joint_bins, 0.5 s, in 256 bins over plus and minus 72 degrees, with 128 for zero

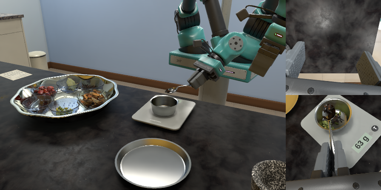R joints -43 64 104 -94 60 147, 606 187 111, 70 -34 -63, -43 -90 0, 8. L joints 10 36 78 -3 64 -93, 669 410 239, 3 -30 -95, -99 -11 0, 93. Camera 1319 566 419, -69 -60 -41, -65 76 0

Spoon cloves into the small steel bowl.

131 121 113 186 103 72 1 128 128 128 128 128 128 253
